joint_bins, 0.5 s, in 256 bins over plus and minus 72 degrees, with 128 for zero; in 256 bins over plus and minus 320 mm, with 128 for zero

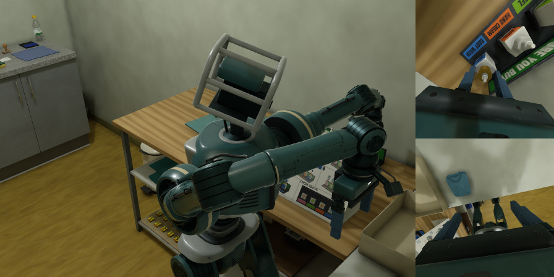R joints 134 18 -102 84 -49 98 -116, 413 -50 446, 0 0 -100, 0 -100 0, 110. L joints -52 108 -74 49 -137 -63 108, 51 793 105, 1 -1 -100, -57 82 -1, 41. Torso joints 439. Base. Camera 733 -749 1073, -64 58 -50, 69 72 -4

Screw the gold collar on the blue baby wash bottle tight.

128 128 128 128 128 128 128 255 128 128 128 128 128 128 128 2 128 128 128 128
